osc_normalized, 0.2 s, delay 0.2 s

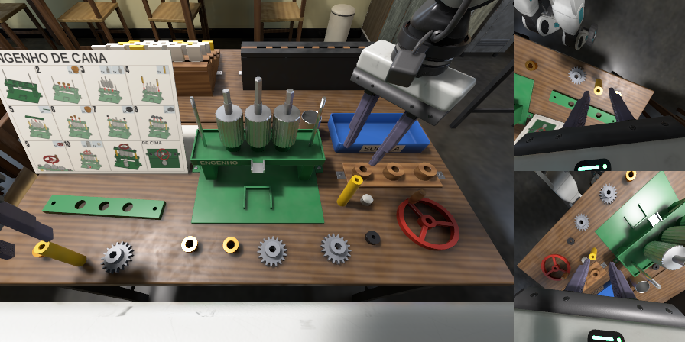R 412 -199 195, 1 0 -100, 76 65 1, 46. L 257 388 138, 0 0 -100, -50 86 0, 46. Base. Head 0 55. Camera 142 0 508, 57 0 -82, 0 -100 0

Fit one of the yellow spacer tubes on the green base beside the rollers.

[-0.011, -0.018, -0.105, 0.003, 0.004, 0.000, 0.28, 0.000, 0.000, 0.000, 0.000, 0.000, 0.000, 0.29, 0.000, 0.000, 0.000, 0.000, 0.000]
